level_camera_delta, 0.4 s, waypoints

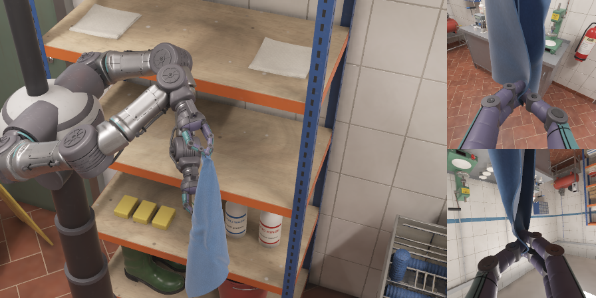R -29 763 853, 40 35 -85, 90 0 43, 0, tips 0 1 96, 8 3 98, -8 0 97. L -51 1008 913, 18 34 -92, -98 1 -19, 0, tips 0 4 97, 8 -2 99, -8 -2 98. Camera 2342, 0 66 75, 100 -1 0

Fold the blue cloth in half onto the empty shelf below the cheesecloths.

R492497508500472501501t500514490i500485492m500488493 L508483537499518498500t500484491i500515492m500513493
